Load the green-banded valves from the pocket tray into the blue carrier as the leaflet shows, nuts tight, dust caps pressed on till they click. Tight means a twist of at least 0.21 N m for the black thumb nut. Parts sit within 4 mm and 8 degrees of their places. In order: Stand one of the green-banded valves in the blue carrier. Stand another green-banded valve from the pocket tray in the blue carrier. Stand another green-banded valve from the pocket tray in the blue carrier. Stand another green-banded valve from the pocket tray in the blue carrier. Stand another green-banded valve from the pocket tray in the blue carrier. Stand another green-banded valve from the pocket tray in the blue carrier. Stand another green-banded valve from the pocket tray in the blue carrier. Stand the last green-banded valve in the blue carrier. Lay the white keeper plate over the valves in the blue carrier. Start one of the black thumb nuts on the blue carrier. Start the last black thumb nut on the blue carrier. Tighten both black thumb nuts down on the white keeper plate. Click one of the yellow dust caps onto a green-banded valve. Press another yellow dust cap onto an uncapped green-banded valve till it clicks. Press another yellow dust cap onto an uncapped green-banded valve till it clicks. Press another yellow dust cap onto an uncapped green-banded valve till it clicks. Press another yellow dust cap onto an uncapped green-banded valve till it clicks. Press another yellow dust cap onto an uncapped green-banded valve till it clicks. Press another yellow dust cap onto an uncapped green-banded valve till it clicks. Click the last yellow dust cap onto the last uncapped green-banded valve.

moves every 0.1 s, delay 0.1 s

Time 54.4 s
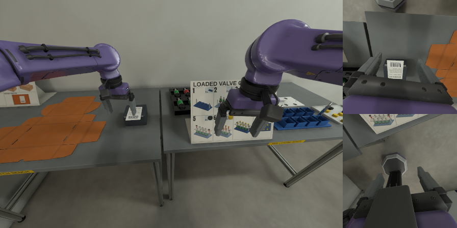C539 R546567311500600500600500496094e599517246 L446581353500600500400500505094e425516273 E503539

hold
E490503
E464509
E430518
E400526
E387530
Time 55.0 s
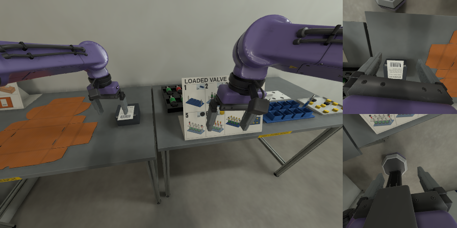C541 R533566318500600500599500511094e595516262 L427581344500600500401500489094e419515261 E494541

E394528
E423521
hold
hold
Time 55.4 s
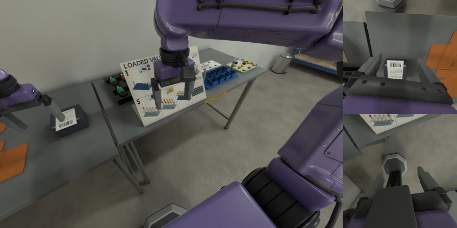C547 R495564325500600500587500550094e574514298 L388578307500600500413500451094e413513228 E470547

hold
hold
hold
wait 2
R500498500 L500498500
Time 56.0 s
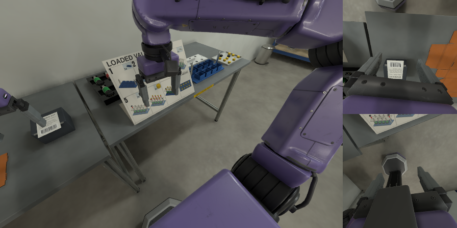C548 R491564325500600500585500553094e571514301 L385578303500600500415500447094e413512225 E468548

R500494500e500494500 L500494500e500494500
R500488500e500488500 L500488500e500488500
R500481500e500480500 L500481500e500480500
R500475499e500475500 L500475500e500475500
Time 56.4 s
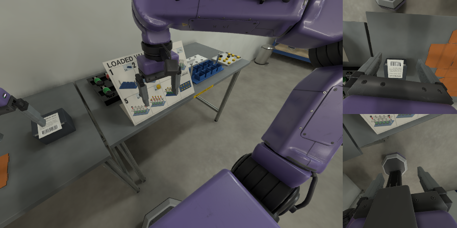C548 R491563325500600500585500553094e571514301 L385578303500600500415500447094e413512225 E468548

R500469500e500471499 L500469500e501472500
R500466500e499470498 L500466500e501471500
R500468500e499471499 L500468500e501471500
R500470500e500472499 L500470499e500472499
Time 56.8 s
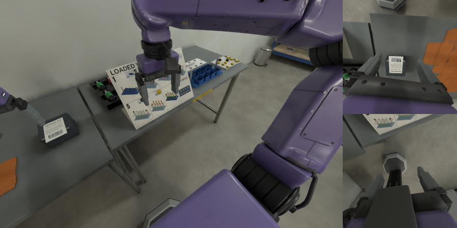C548 R491562325500600500585500553094e571513301 L385577303500600500415500447094e414512225 E468548

R500472499e500472500 L500471500e500472500
R500471500e500472500 L500471500e500472500
R500471500e500472499 L500471500e500472500
R500472500e500472500 L500473500e500472500
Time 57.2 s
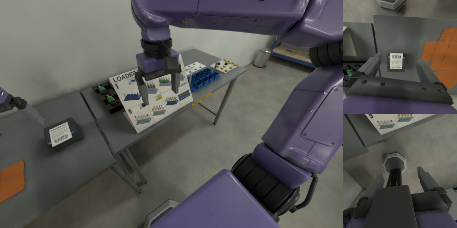C548 R491562325500600500585500553094e571513301 L385576303500600500415500447094e414512225 E468548

R500472500e500472500 L500472500e500472500
R500472500e500472500 L500472500e500472500
R500473500e501473500 L500473500e500472500
R500474500e501473500 L500474500e500472500
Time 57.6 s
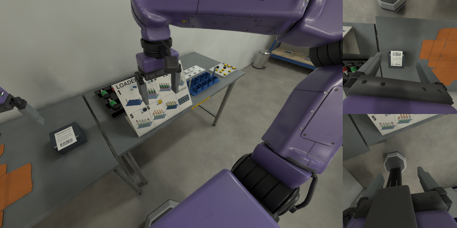C548 R491562325500600500585500553094e571513301 L385576303500600500415500447094e414512225 E468548

R500473499e500472500 L500473500e500472500
R500472499e500472500 L500472499e500472500
R500472500e500472500 L500472499e500472499
R500472500e500472500 L500472499e500472499
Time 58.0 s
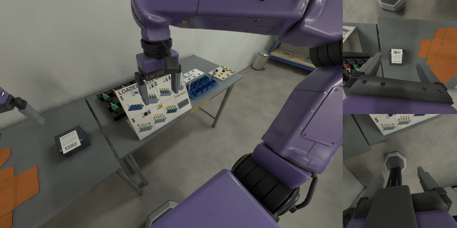C548 R491562325500600500585500553094e571513301 L385577303500600500415500447094e414512225 E468548

R500473500e500472500 L500473500e500472500
R500475500e501473501 L500475500e499472500
R501481500e501476502 L500480500e499475501
R501488500e501484502 L500487500e499483500
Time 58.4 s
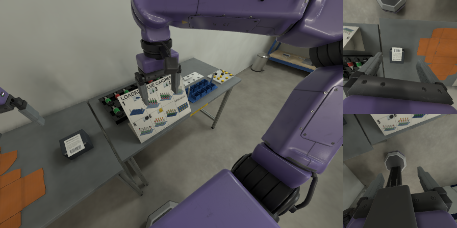C548 R491563325500600500585500553094e571514301 L385577303500600500415500447094e414512225 E468548

R500494500
hold
hold
R500499500
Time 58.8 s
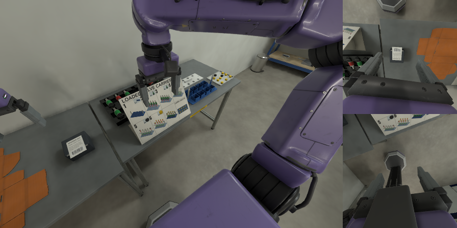C548 R491564325500600500585500553094e571514301 L385578303500600500415500447094e413512225 E468548

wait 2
L501500500 B500500498
B501500491
B502500480
B502500468
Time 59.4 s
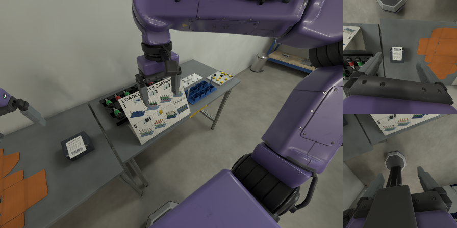C548 R491564325500600500585500553094e572514301 L385578303500600500415500447094e414512226 E468548

L501499502 B503500457
R502500501 L502499502 B504500447
B504500439
B504500432
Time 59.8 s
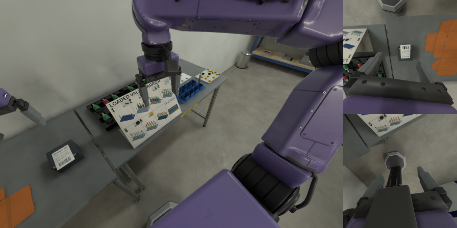C548 R491564325500600500585500553094e573514300 L385578303500600500415500447094e414512227 E468548

R501500500 L501500500 B505500426
B506500420
R502500500 L501500501 B506500416
B507499414
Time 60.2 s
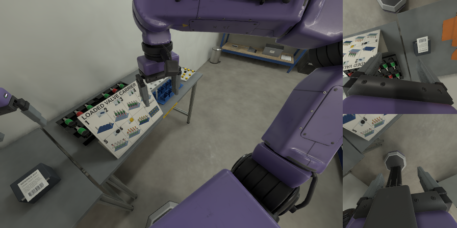C548 R491564325500600500585500553094e574514300 L385578303500600500415500447094e414512228 E468548

B507499413
B506500414
B505500417
B506500421
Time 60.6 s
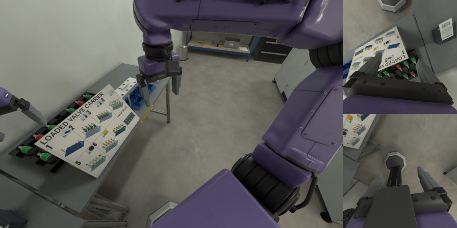C548 R491564325500600500585500553094e574514299 L385578303500600500415500447094e414512228 E468548

B506500426
B505500432
B504500440
R499499499 B504500449
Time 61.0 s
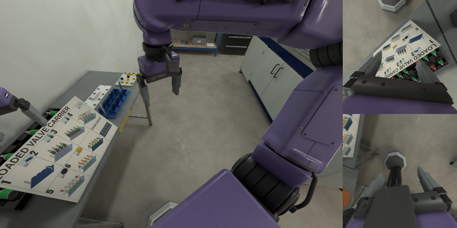C548 R491564325500600500585500553094e573514300 L385578303500600500415500447094e414512227 E468548

L500499498 B503500459
B502500470
L499500498 B501500481
R498500499 L498500498 B502500492
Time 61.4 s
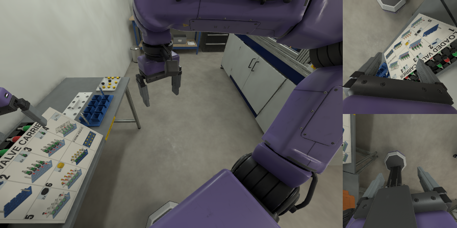C548 R491563325500600500585500553094e572514301 L385578303500600500415500447094e413512225 E468548

L498500498 B505500498
R498500500 B513500501
B522500501
B533500500
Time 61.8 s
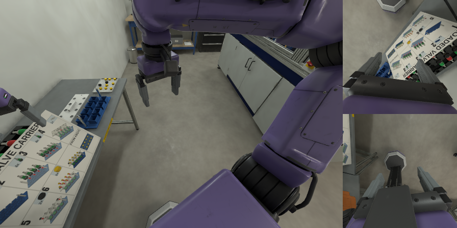C548 R491563325500600500585500553094e570514304 L385578303500600500415500447094e412512227 E468548

B541500499
B550500499
B556500499
B563500499
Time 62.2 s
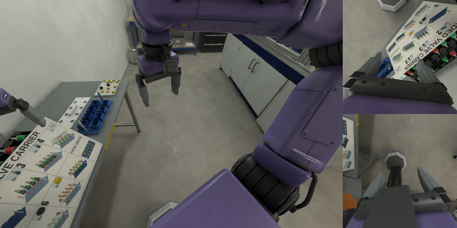C548 R491563325500600500585500553094e569514304 L385578303500600500415500447094e412512227 E468548

B568500499
B572500500
B574500500
B575500500
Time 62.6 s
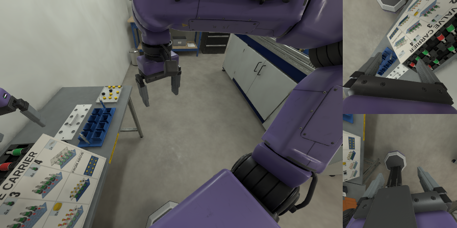C548 R491563325500600500585500553094e569514305 L385578303500600500415500447094e411512228 E468548

B575500500
B573500500
B570500499
B566500499
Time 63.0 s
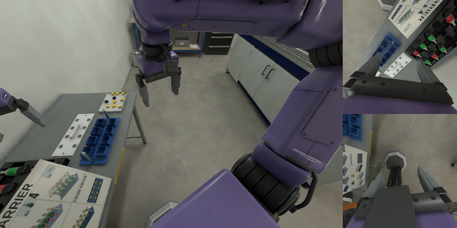C548 R491564325500600500585500553094e570514304 L385578303500600500415500447094e412512227 E468548

B560500500
B554500500
B546500500
B538500500
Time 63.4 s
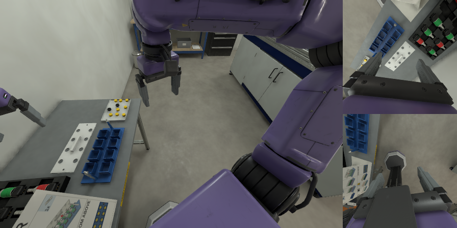C548 R491564325500600500585500553094e571514302 L385578303500600500415500447094e413512226 E468548

B528500500
B519500500
B509500500
hold
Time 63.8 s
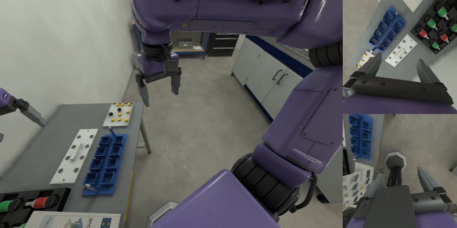C548 R491564325500600500585500553094e572514301 L385578303500600499415500447094e414512224 E468548

hold
hold
hold
hold
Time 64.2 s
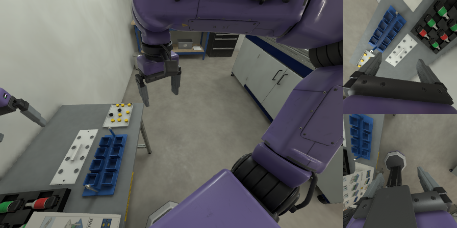C548 R491563325500600500585500553094e571514302 L385578303500600500415500447094e413512225 E468548

hold
hold
hold
hold
